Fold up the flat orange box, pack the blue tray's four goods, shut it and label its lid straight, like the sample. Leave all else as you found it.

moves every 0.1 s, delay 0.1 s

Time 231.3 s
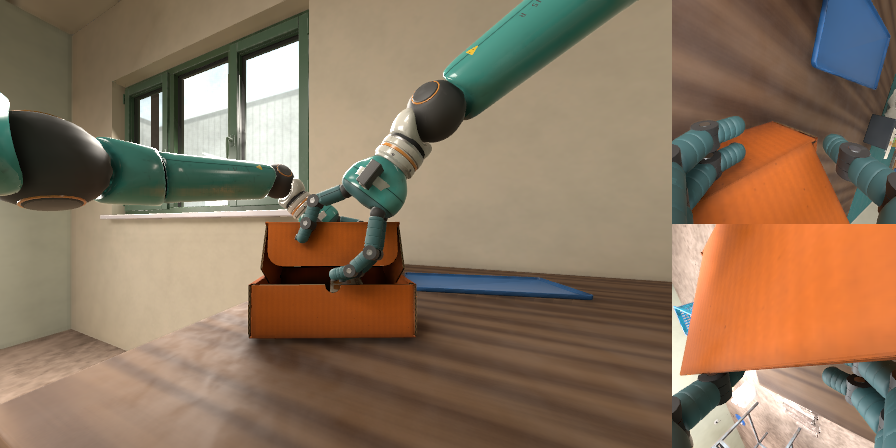C500 R496506324438578510569560460061t500461645i512541647m488538647e584422284 L510515366571571503571429499060t500539645i512462646m488462647e427481303 E500500

R496503501500504485500t500498501i500498500e469486498 L500501499
R498502501500502491500
hold
Rt500497501
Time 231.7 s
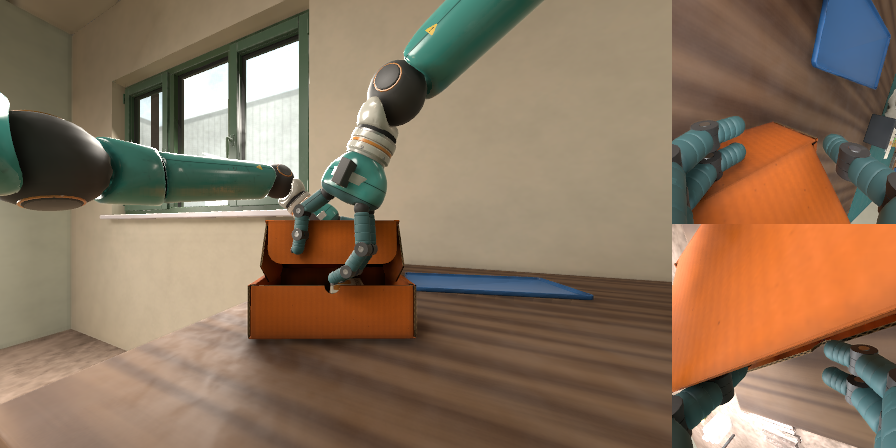C500 R494509324458590512579543456058t500463645i512539647m488538647e572416283 L510515366571571502571429500060t500539645i512462646m488462647e427481303 E500500

hold
R499500501500501498500t500497500
R499499499500502493500e485493497
R499498497501503487500e476489494
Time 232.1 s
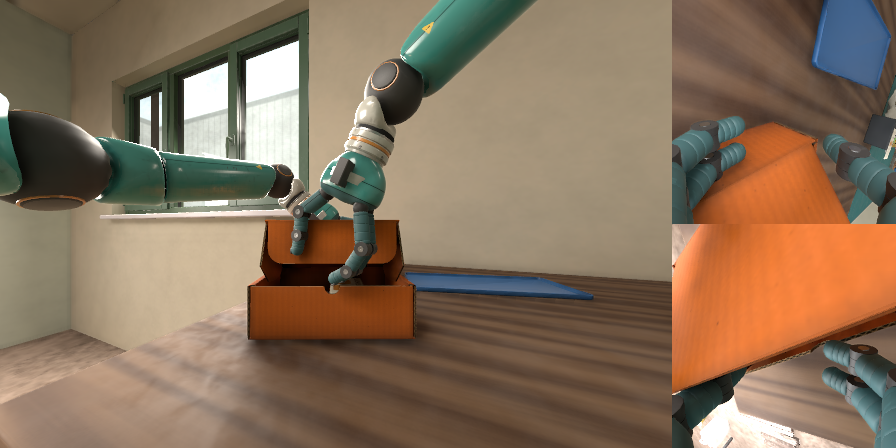C500 R494509324460591513579541455060t500461646i512538647m488538647e571415283 L509515366571571502571429500060t500539645i512462646m488462647e427481303 E500500

R498497496503503484500e470488493
R498498496504503483500e469489493
R499499495504503485500e472492494
R499501494503503486500t500498500e475496496
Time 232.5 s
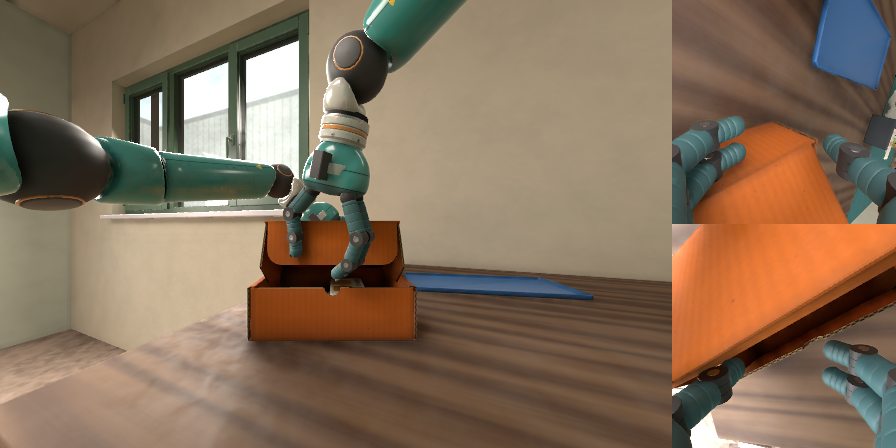C500 R494508323480596518585526454060t500461646i512538647m488538647e560411280 L510515366570571503571429500060t500539645i512462646m488462647e427481303 E500500

R498503494503503487500e477500499 L500500500500500500500
R498505495503503488500e479503501
R499506495501503490500e483505502
R499506496500502493500e487506503
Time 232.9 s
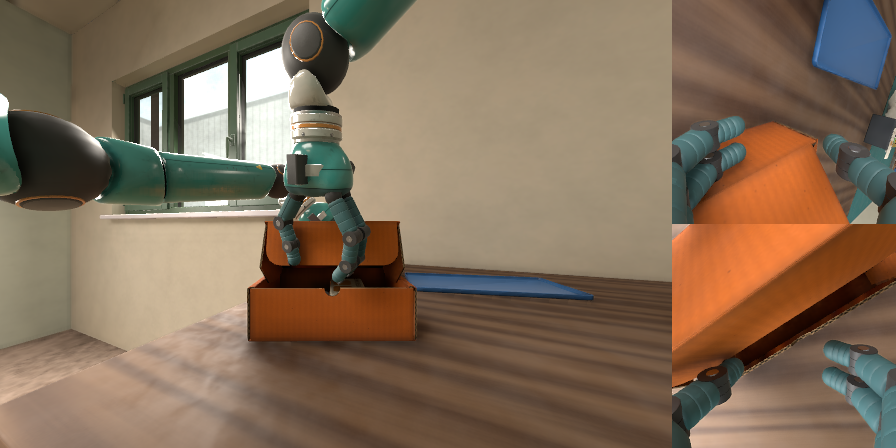C500 R494509320501597523586511451061t500460646i512538647m488538647e550410279 L510515366570571502571430500060t500539645i512462646m488462647e427481303 E500500

R499507497500501496500e494505504 Lm500499500
R500507497t500499500e499506506
R500508497t500501500e502506506
R500507498e503506506
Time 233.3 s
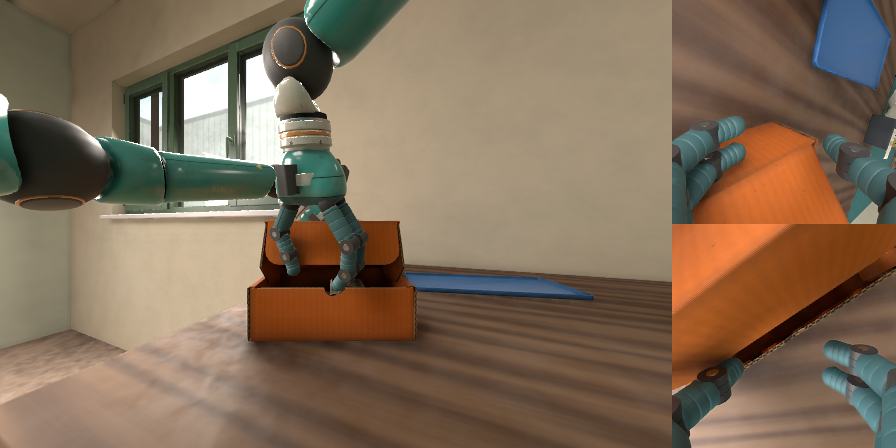C500 R494512318507597523586506450061t500460646i512538647m488538647e547412281 L509515366571571502571429500060t500539645i512462646m488462647e427481303 E500500

R500505499e503505505
R500504499e503505505
R500503499e502504503
hold
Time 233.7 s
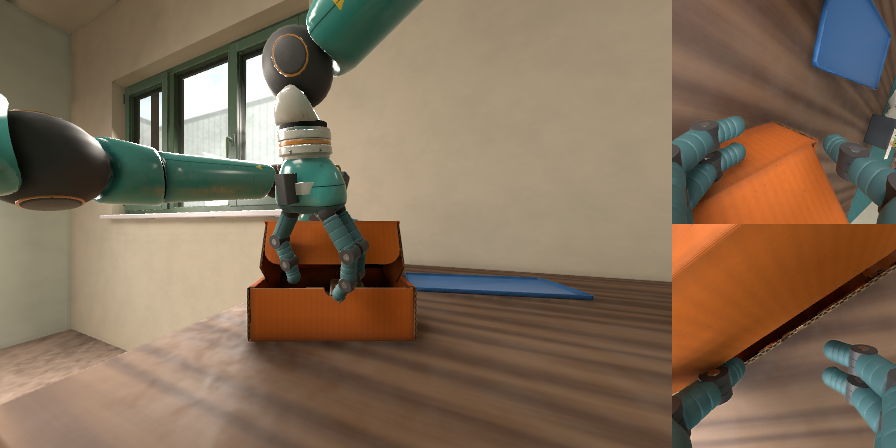C500 R494514318506597523586506450060t500461646i512538647m488538647e548415283 L509515366570571502571429500060t500539645i512462646m488462647e427481303 E500500

hold
hold
R501497496499497499500t500499500
R501493491497494499500e510501503 Lm500499501
R501487488496491498500e517504506
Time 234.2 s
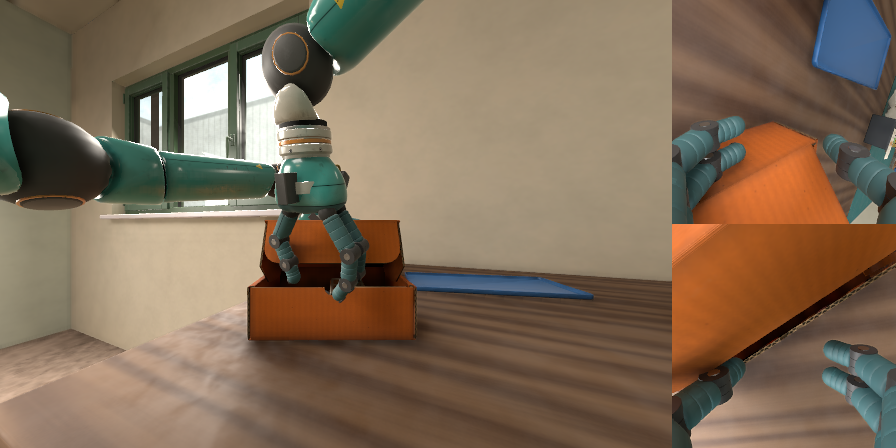C500 R494514317507597522587505451060t500461646i512538647m488538647e549415283 L510515366571571502571429500060t500539645i512462646m488462647e427481303 E500500

R502483490495488498500e520508508
R503480496494485498500e523512510
R502478503495483499500e524516512
R501481512497482502500e522515510 Lm500501499
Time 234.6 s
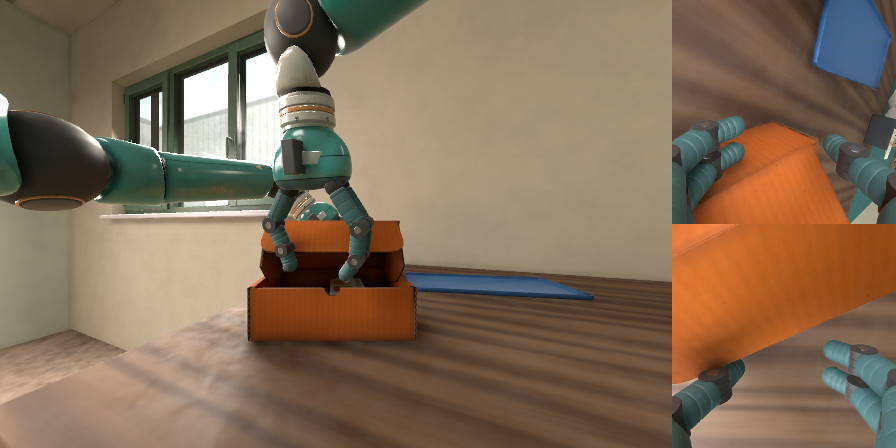C500 R495508313506598518593501464060t500461645i512538647m488538647e558418287 L509515366571571502571429500060t500539645i512462646m488461647e427481303 E500500

R500486517498483506500
R500491514500488511500
R500495508500493516500
R501498504500497518500
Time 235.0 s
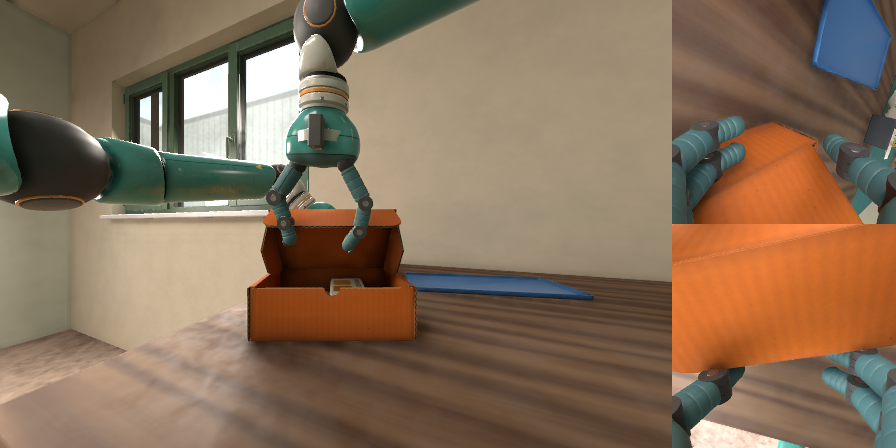C500 R495501318496599514599505489060t500461645i512538647m488538647e568423290 L509515366570571502571429500060t500539645i512462646m488462647e427481303 E500500

R502499505500499518500
R502499506499501518500t500501500
R501499507497503518500
R502500507496506517500
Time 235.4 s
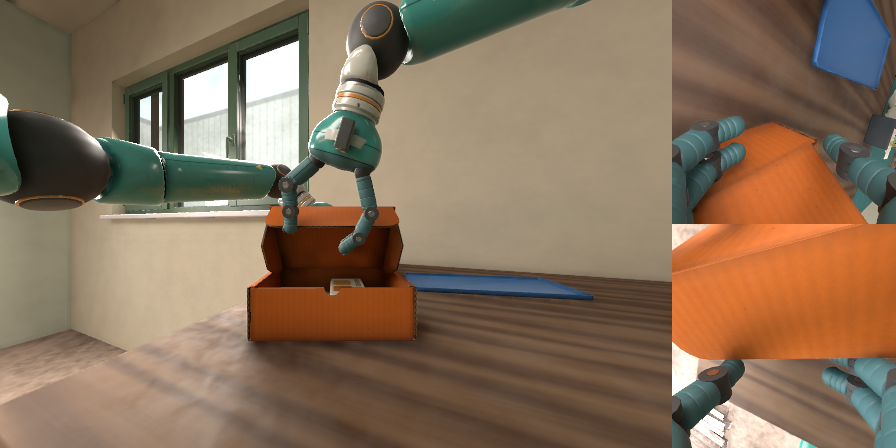C500 R495499320467593514594534492060t500460645i512538647m488538647e583429289 L509515366571571502571429500060t500539645i512462646m488462647e427481303 E500500

R502500508495508515500
R501500506495506512500e516510497
R501500505496504510500
R501500504496504509500
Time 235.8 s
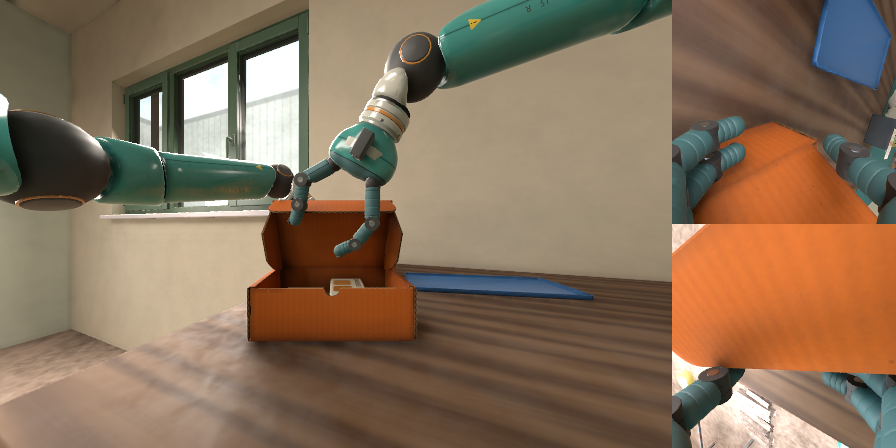C500 R495499323448585512583553482060t500461646i512538647m488538647e593435288 L509515366571571502571429500060t500539645i512462646m488462647e427481303 E500500

R502500504496504509500
R502499504495504508500
R503499504493505508500
R503499505492505509500
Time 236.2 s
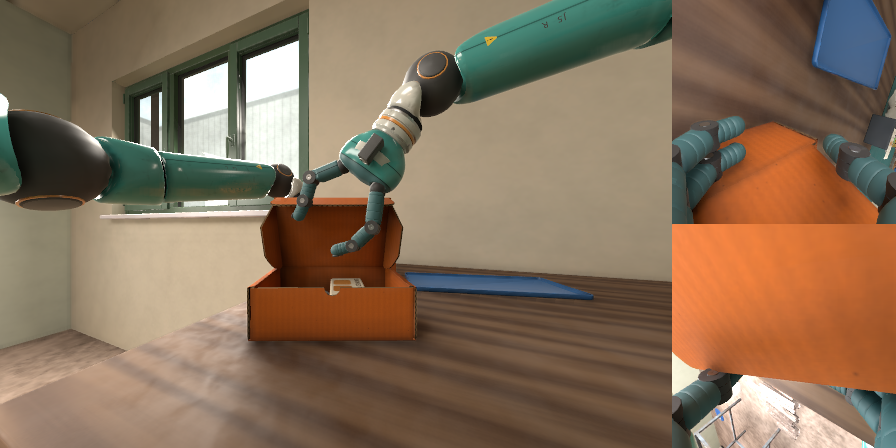C500 R495498324439579510575561475060t500461646i512538647m488538647e598440287 L509515366571571502571429500060t500539645i512462646m488462647e427481303 E500500

R503499505492505509500
R503500504493506507500
R502499503493507505500
R501500503494507504500
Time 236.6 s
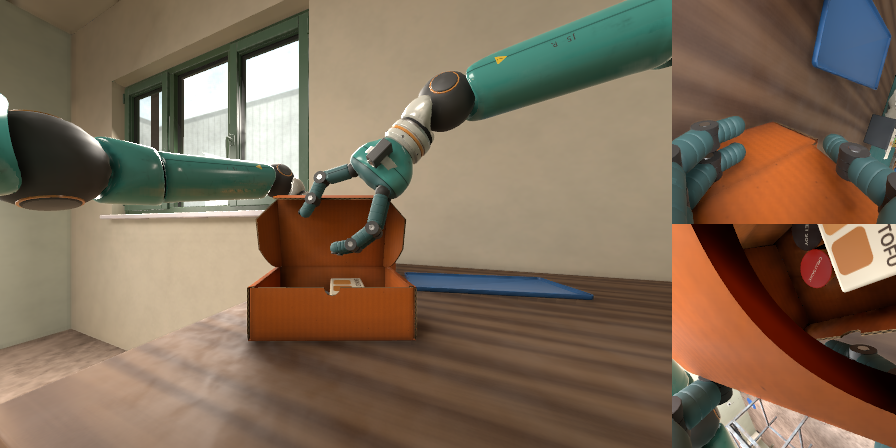C500 R496498326430571507563567461060t500461646i512538647m488538647e602445287 L509515366571571502571429500060t500539645i512462646m488462647e427481303 E500500

R501501504494508503500
R500502505492510497500t500499500
R498502505491511492500
R496503503493510488500
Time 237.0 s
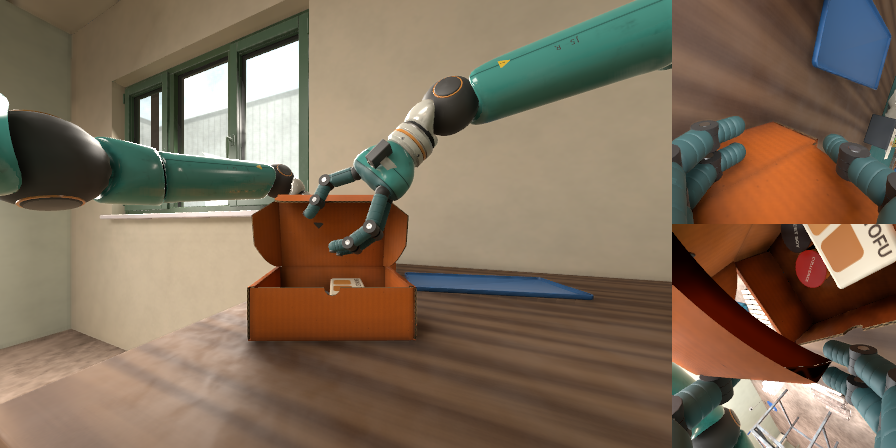C500 R497498328430571509557563447059t500462645i512538647m488538647e602444287 L509515366570571502571430500060t500539645i512462646m488462646e427481303 E500500

R496506501496507486500t500499500
R497508499499502489500
R498510496501497494500
R499507497
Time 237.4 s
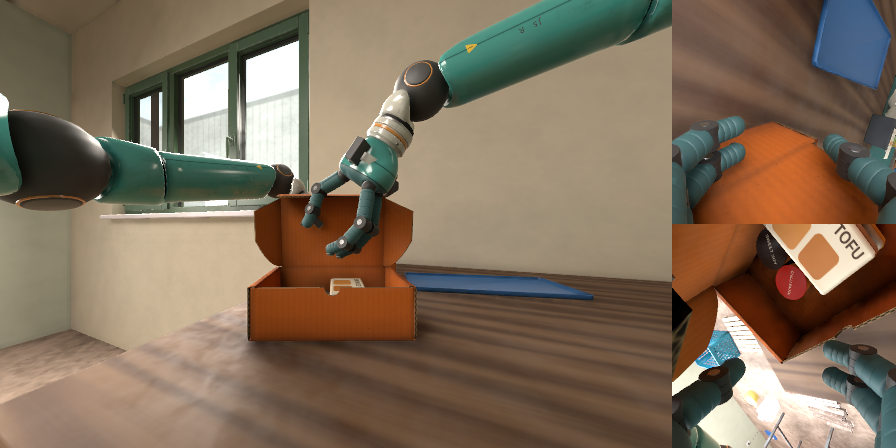C500 R496500328444582510561549437060t500461645i512538647m488538647e593436289 L510515366571571502571429500060t500539645i512462646m488462646e427481303 E500500

Re497497500
hold
hold
hold
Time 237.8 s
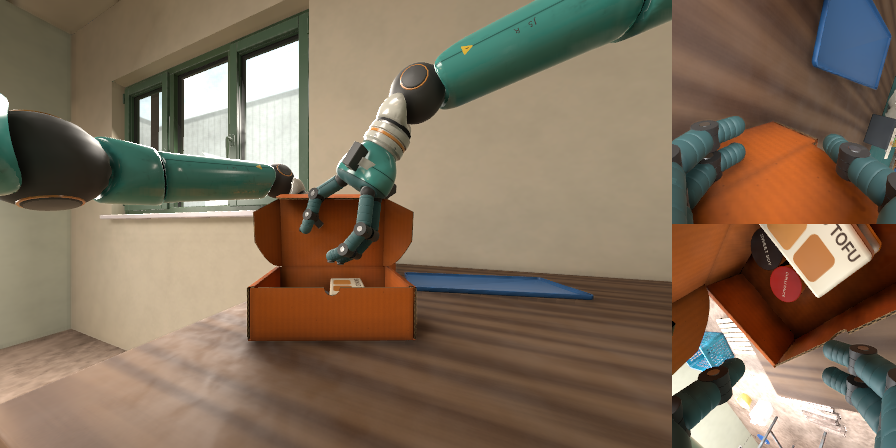C500 R495502328446583510563549439060t500461645i512538647m488538647e592435289 L509515366571571502571429500060t500539645i512462646m488462646e427481303 E500500

R500499494
R500498487 L499500502t500504500i500496500m500495500
R500497480 L493497510t500510500i500490500m500488500
R500497475 L484494518500500499500
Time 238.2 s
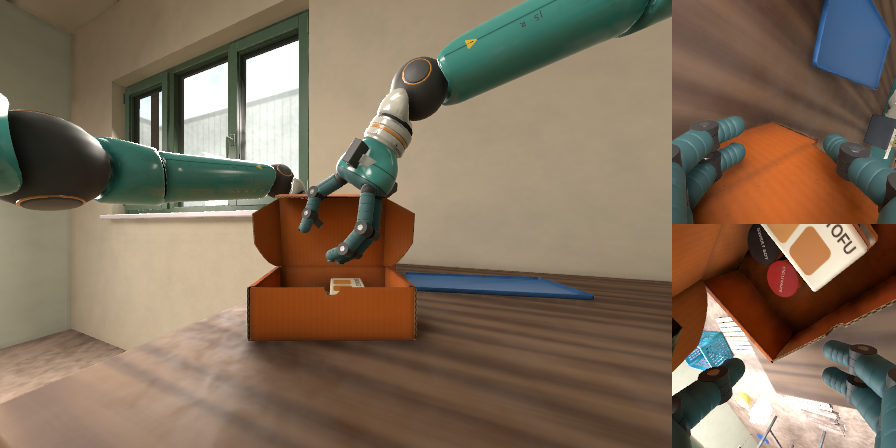C500 R495502325446583510563549440060t500461645i512538647m488538647e592434288 L509515366571571502571429500061t500540645i512461646m488461647e427481303 E500500

R500496474 L470491514501500497500m500494500
R501496474t500496500i500504500m500504500 L459490505501500494500m500499500
R505495477501498501500t500490500i500510500m500510500 L453489501501500493500
R513494482503496503500 L453489500501501493500
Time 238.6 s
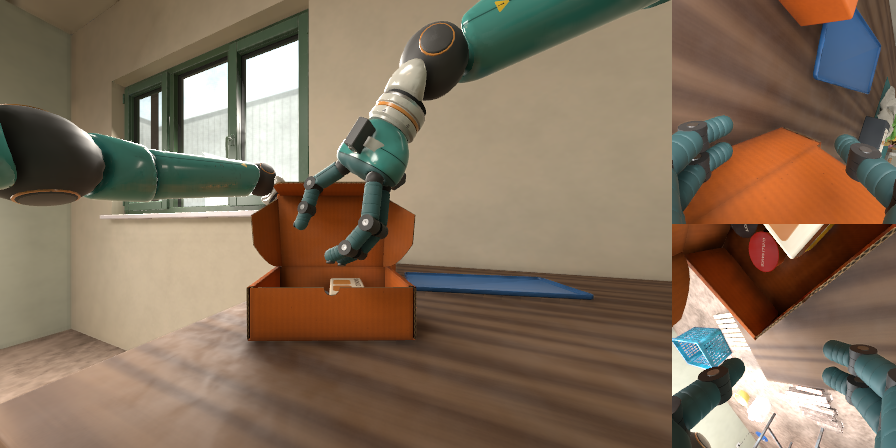C500 R495500315445583510563549440060t500461645i512538647m488538647e595430284 L500512371573568503568427499079t500549645i512453646m488451647e423480302 E500500

R526492491506494506500 L455489499502501494500
R537490499509491509500 L454489499501501494500
R541489502510490511500 L454488500501501494500
R542490502510490511500 L454489499501500493500
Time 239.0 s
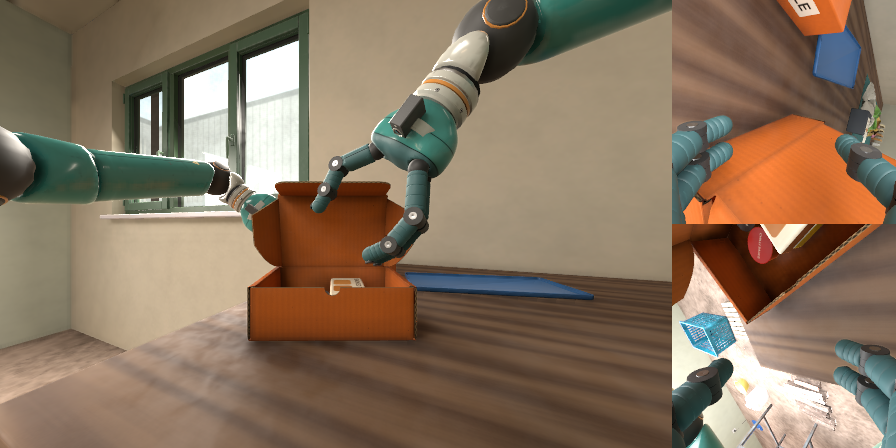C500 R506496310438577512563559450079t500451645i512547647m488547647e610434275 L477506371580560504560420497080t500549645i512453646m488452647e410482298 E500500

R541490502511490511500 L457488496501500493500
R541490502511489511500 L460488491501501493500
R541490503510489510500 L470485482501501493500
R540491506510489510500 L480484473501501493500
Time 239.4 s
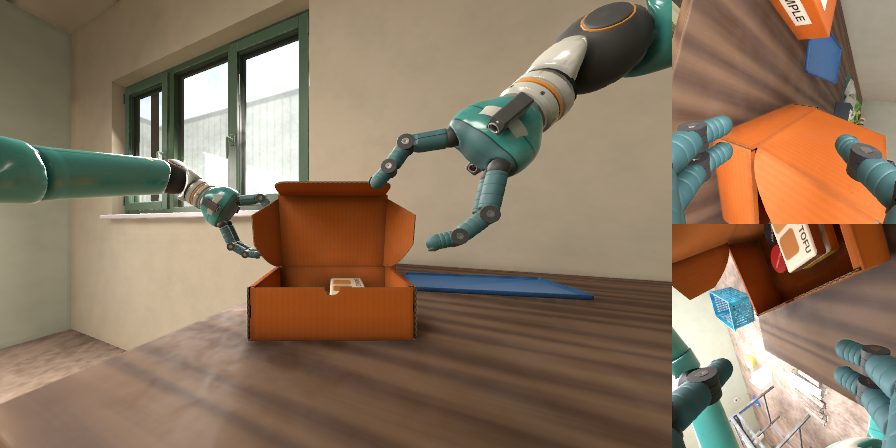C500 R523491310424563513558576470079t500451645i512548647m488548647e627446258 L459500369586551504551414495080t500549645i512453646m488452647e400482293 E500500

R534492513511490511500 L487482464501501493500
R528494522510491510500 L492481459501501493500
R521497533509491509500e495504515 L494481458501501493500e465499465
R515499541509491509500 L495482461501501493500
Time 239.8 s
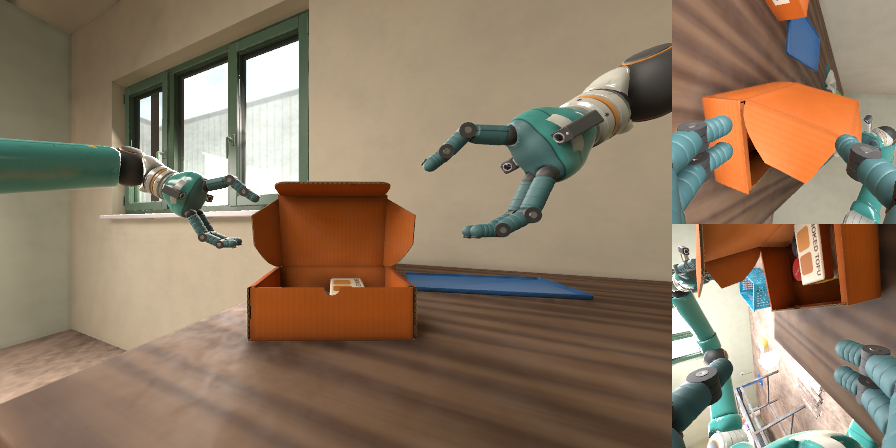C500 R538488316414549510548587489079t500451645i512548647m488548647e632450250 L452493354591542505542410493080t500549645i512453646m488452647e385485280 E500500

R512501545509492508500 L496487470501501494500
R511502544508493507500 L498492480500501496500
R509501534505495506500 L500496491
R505500522503497504500 L500498498
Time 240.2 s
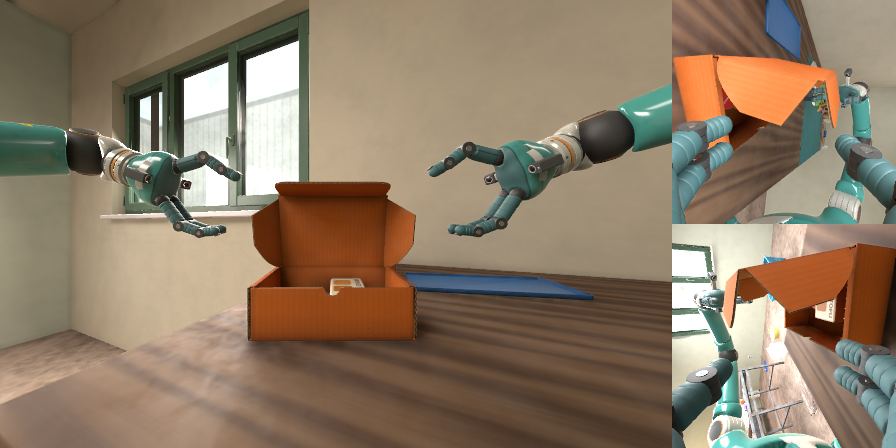C500 R544487334407537504537593506079t500451645i512548647m488548647e627455264 L451487341594535504535407491080t500549645i512453646m488452647e375483269 E500500

R502500511
R501500503501500500500
hold
hold
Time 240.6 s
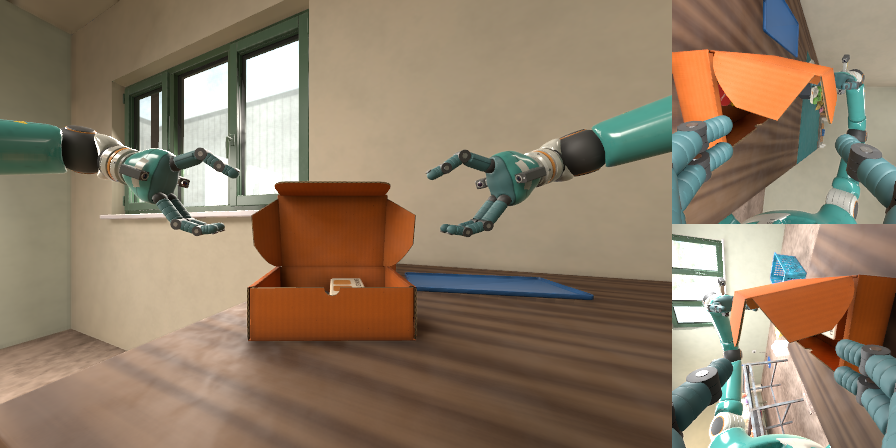C500 R546487340406534502534594510079t500451645i512548647m488548647e624457269 L451486340594534504535407491080t500549645i512453646m488452647e375483268 E500500

R495500502498500500500 L505500502498500500500
R489500505494500500500 L511500504495500500500
R483500509490500500500 L518500507490500500500
R479499511487501500500 L522500509487500500500
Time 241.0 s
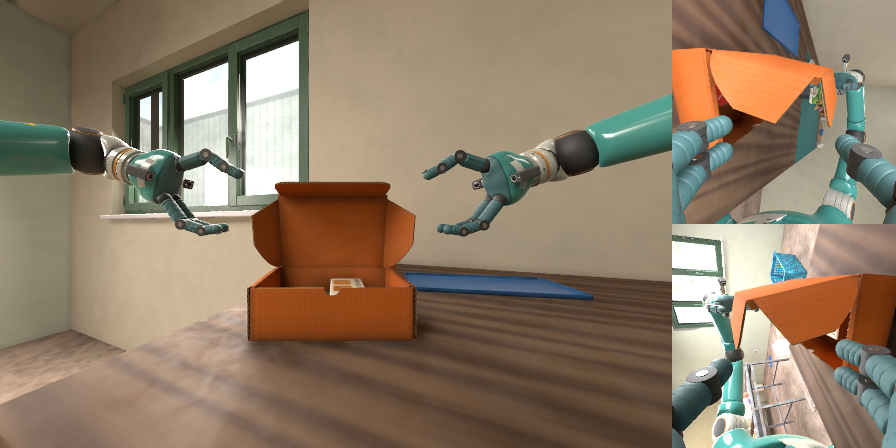C500 R544487341406534501534594506079t500451645i512548647m488548647e623457271 L453486341594534503534406494080t500549645i512453646m488452647e376484271 E500500

R481499509489501500500e485496516 L519500508489500500500
R485499506493500500500e489496511 L515500506493500500500
R488499502497500500500 L513500503496500500500
R487500500498500500500 L513499500
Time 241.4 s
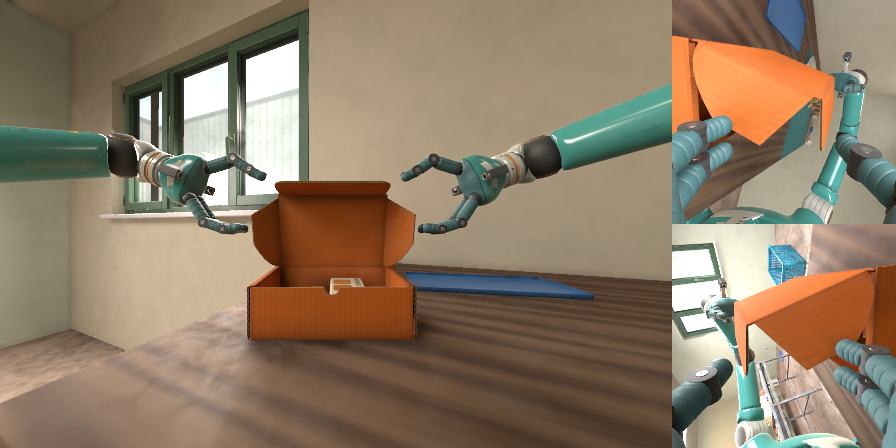C500 R536487345406534496534594492079t500451645i512548647m488548647e617457278 L461486344594534497534406509080t500549645i512453646m488452647e382484278 E500500

R485502496496500500500 L513501498497500500500
R483501493494500500500 L512500497494500500500
R483501495490500500500 L513501499490500500500
R484501501486500500500 L514501503486500500500
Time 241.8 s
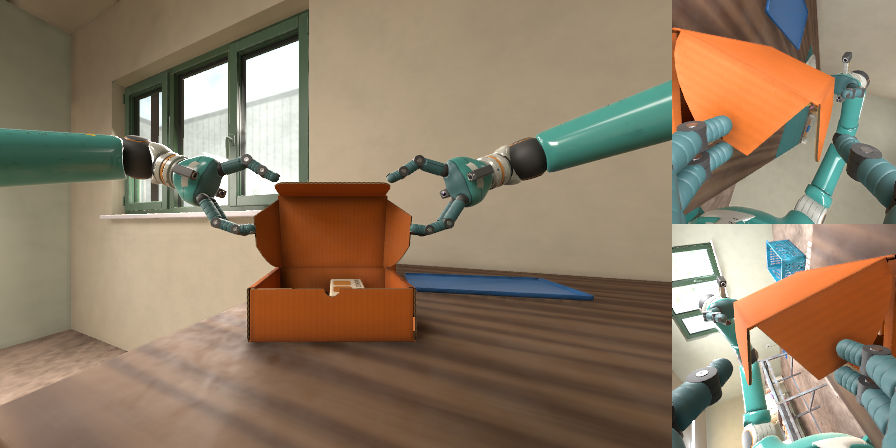C500 R530488343406533494534593486080t500451645i512548647m488548647e615457279 L467486344594534495534407514080t500549645i512452646m488452647e384484280 E500500

R484501505483500500500 L515501506483500500500
R486501508482500500500 L514501508482500500500
R491502508481500500500 L509502508482500500500
R496504508481500500500i500497500 L504503508482500500500m500501500
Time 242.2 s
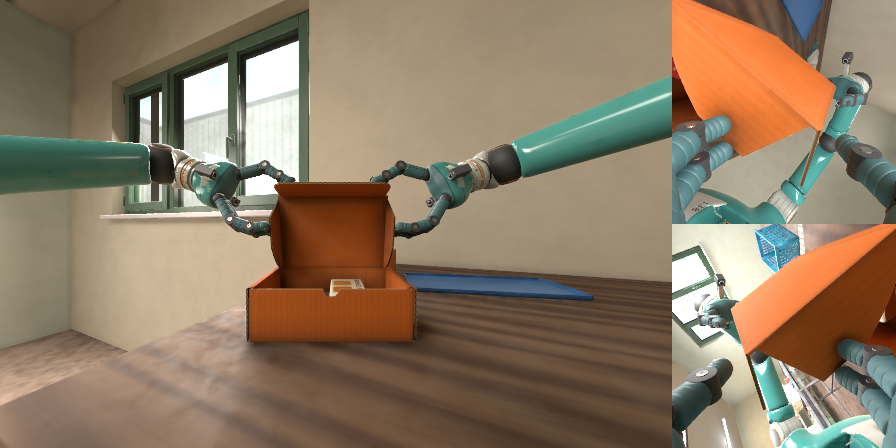C500 R523488345406532486534587465080t500451645i512549646m488548647e609458285 L473487346594532487534413536080t500549645i512451646m488452647e391484286 E500500

R498505508482500500500 L502505508481500500500i500502501
R499507506483500500500t500503500i500495500m500497500e485505510 L501507506483499500500t500497500i500505501m500503500
R500510499t500504500i500497500 L500510499491499500500t500494500m500504500
R501511492499500500500t500511500i500493500m500492500 L499511492499500499500t500486500i500510500m500509500
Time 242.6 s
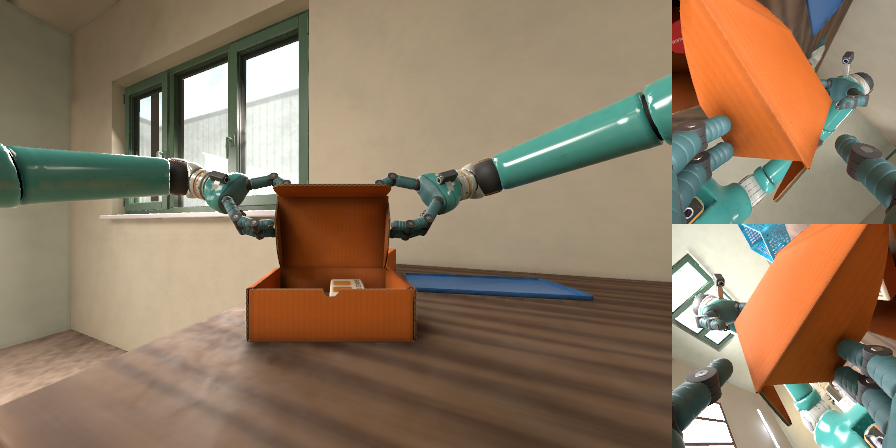C500 R522490347406527478535574442079t500451645i512548646m488548647e602461291 L474489349594527479534426558079t500548645i512452647m488453647e397484290 E500500

R501510490505501501500t500518499i500487500m500487500 L498510489505500499500t500480498i500515499m500514499
R501508490509500501500t500524496i500481499m500481498 L499508490509500500500t500476496i500521498m500519498
R501508490511500500500t500495500i500499500m500502500 L499507490511500500500t500507500i500499500m500497500
R501508490512500500500t500490501i500501500m500505500 L499508489511500500500t500512502i500497500m500494501
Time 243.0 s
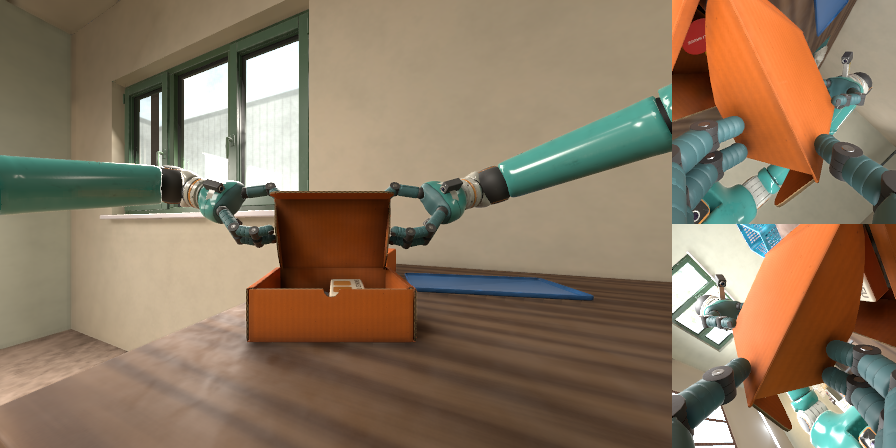C500 R523494344406527479534576444056t500465645i512540646m488538647e605461289 L473493345594527480534425556052t500532644i512462647m488464646e393487287 E500500

R501511487514500500500t500487502 L498512487514500500500t500515502i500493500
R502515485517500499500t500497500i500500501m500501500 L498515485517501501500t500504500i500498500m500499500
R503517483516498494500t500501500 L498516483516503506500t500499500
R503516483512495488500 L498515483512504511500e488488492
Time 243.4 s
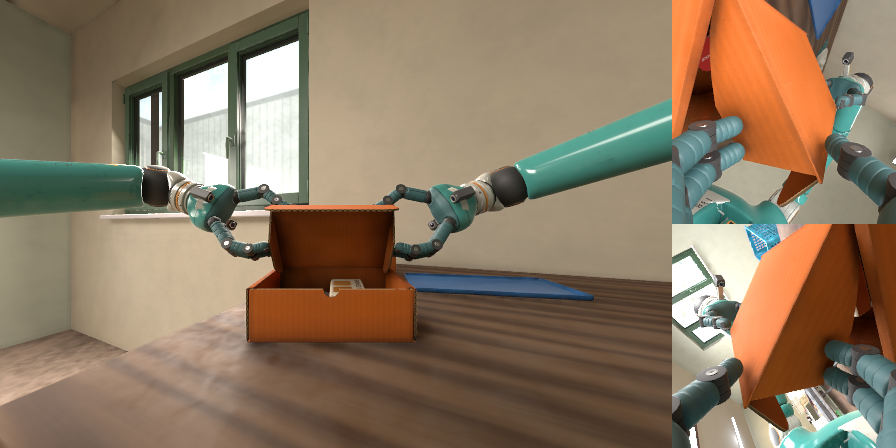C500 R523499338406532486535586463063t500459646i512539646m488539646e612462283 L473498339594533487535414537063t500541646i512460646m488461647e386490280 E500500

R503513486509494484500t500504500i500497500m500497500e500481496 L496513486509505515500i500501500e493490496
R504511490507495483500t500506499i500495499m500495500e497478498 L495511489507505518500i500502500e497480502
R505509492507496482500m500496500 L496509492507505519500
R505507493507496482500t500501500i500501500m500501500 L496507494507504518500
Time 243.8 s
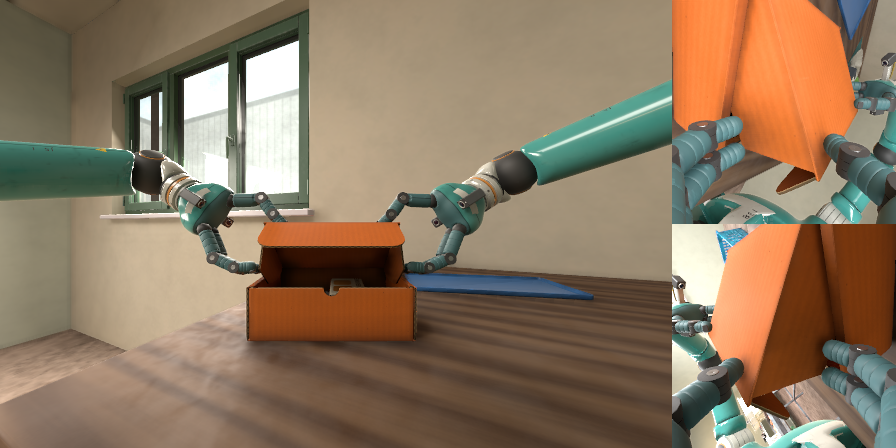C500 R525505333415550486552583478061t500460646i512538647m488537646e614454281 L471504334586550487552418523061t500540646i512461646m488462647e383484279 E500500

R503505496506497485500m500503500 L498505496505503514500
L499501498
hold
R500500500500500500500 L500500500500500500500
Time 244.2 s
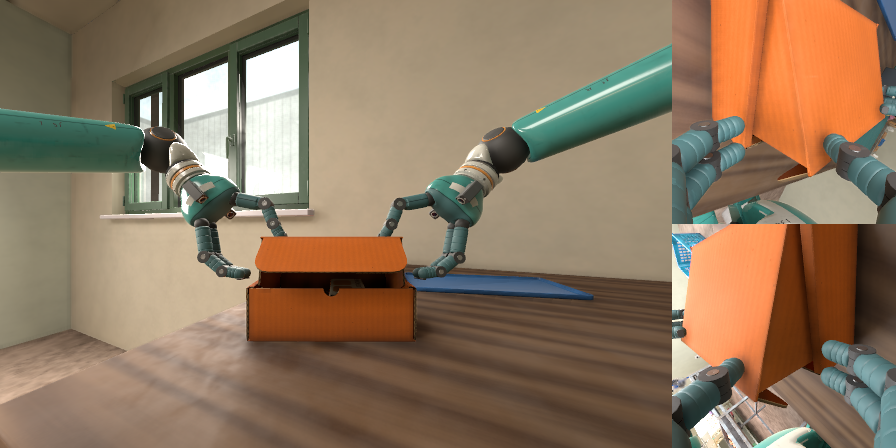C500 R526508331429569488570570488060t500460646i512537647m488537646e612448280 L470506332571569488570430513061t500540646i512462646m488462647e383478280 E500500

R500500499501499497500 L500500500502501503500
R500501498503499492500 L499501499504501508500
R500502498503499492500 L499501499503501508500
R500501499
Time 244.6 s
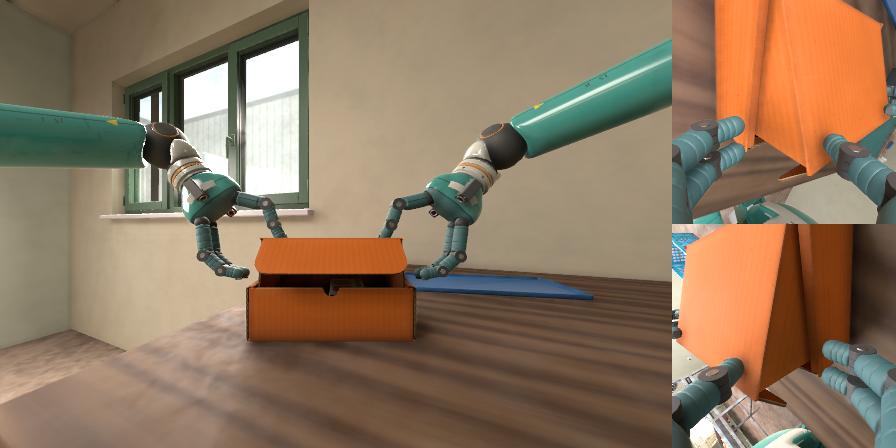C500 R527508330433573489574566490060t500460646i512538647m488538646e611446280 L469507331567574489574434511061t500540646i512462646m488462647e384476281 E500500

Rt500502500
Lt500499500
hold
R500496502501500497500 L500497501502500499500
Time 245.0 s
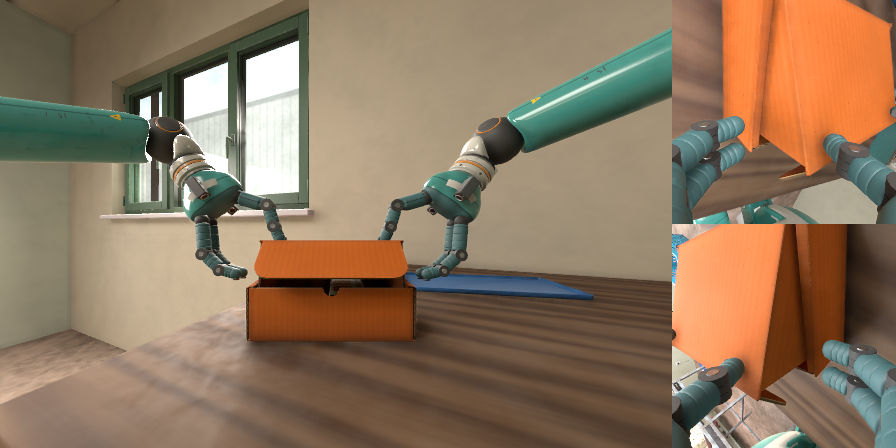C500 R527508330435575489576564491060t500460646i512538647m488538646e610445280 L469507331564576490577436510061t500540646i512462646m488462647e384475281 E500500

R501489505503499493500t500502500 L500493504504500498500
R501481510505499488500 L500487508
R501475515507499484500t500499500 L500483513
R500472520508499482500t500499500 L500480520
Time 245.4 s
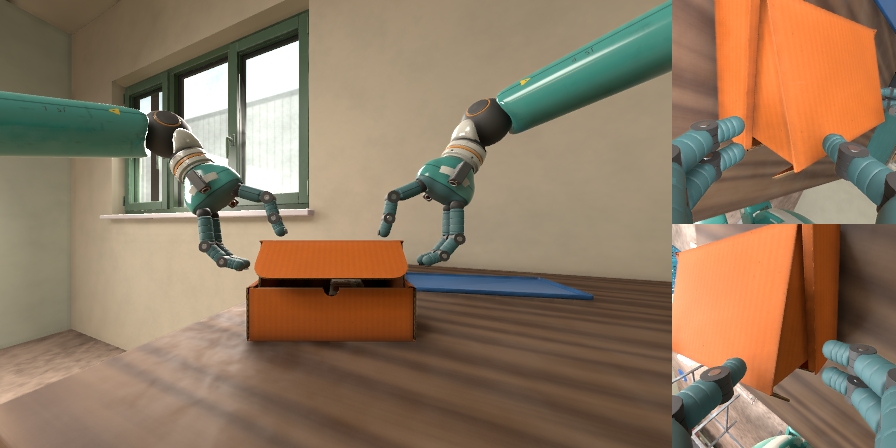C500 R527504332443582492582557494059t500462646i512538647m488538646e608441281 L469504333566575492575435507060t500539646i512462646m488462647e384475281 E500500

R500471524507500481500e467472508 L500478525
R499475517504504486500e473476504 L498481525502500499500
R499480505500508493500 L494487525504500498500
R499485496498513497500 L494496529505500497500
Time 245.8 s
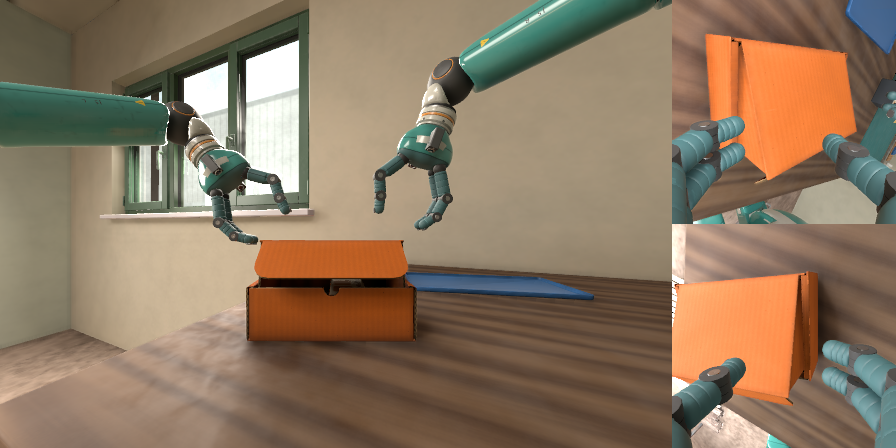C500 R528491341466594501594534496059t500461646i512538647m488538646e596430283 L468494344567574493575434506060t500539646i512462646m488462647e391472287 E500500

R499485493497516498500 L496504537506500496500
R498485492497517498500 L500515541506500497500
R498486492497517498500 L504525541504499498500
R497486493497517498500e498492495 L511528537503499499500
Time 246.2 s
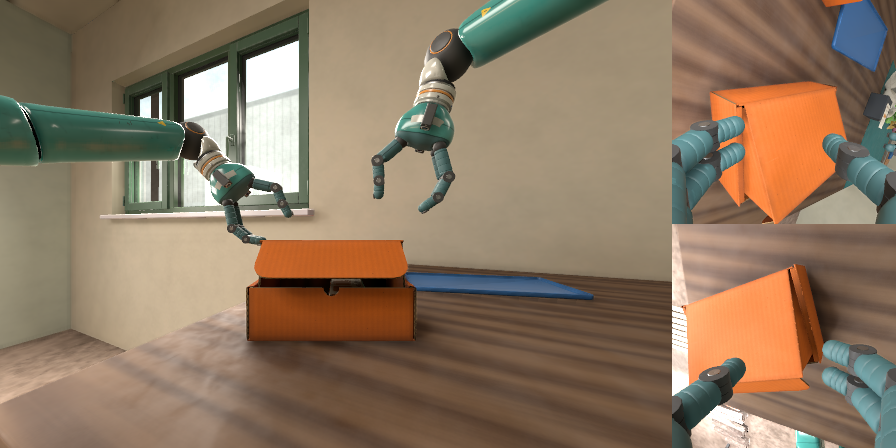C500 R527485338470595504591530473059t500461646i512538647m488538646e595424280 L467498360570571499571430501060t500539646i512462646m488462647e398473292 E500500

R495487494497517497500e498497499 L517527531503500500500
R489491494497518497500e493498503 L529520519
R482496495497518498500 L541515506501499500500
R477499496497517498500 L548512498501499500500
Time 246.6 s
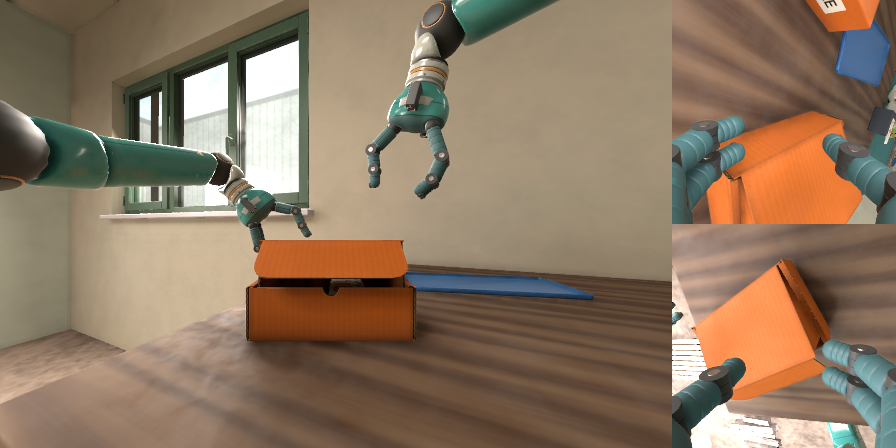C500 R524480336475597507582525448059t500461646i512538647m488538646e593422279 L477508371571571500571429499060t500539646i512462646m488462647e413477299 E500500

R474500497497517498500e479497509 L549510496
R474501497496517498500e478499510 L549510496
R474502497496517498500 L549511497
R474501497497517498500 L540508498
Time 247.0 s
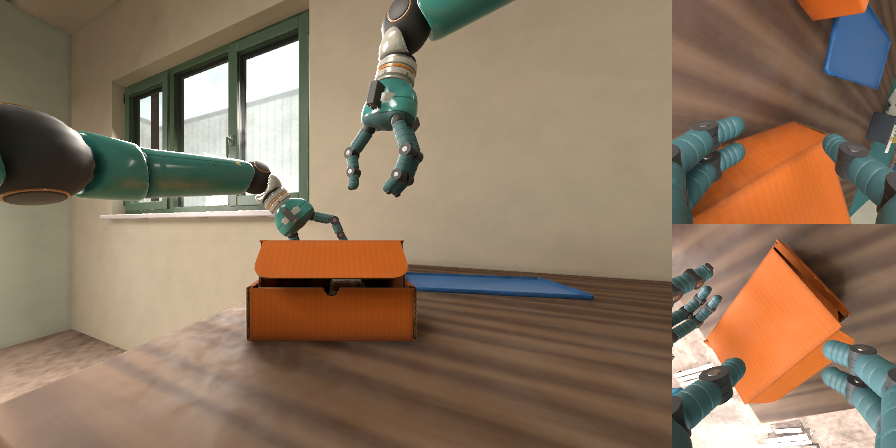C500 R515481334480598508569520430059t500461646i512538647m488538646e584420283 L496512370571571501571429499060t500539646i512462646m488462647e423480302 E500500

R474501497497518498500 L527505498
R474501497497518497500e474500507 L514503499
R473501497497517497500e473502508
R477502498497515498500
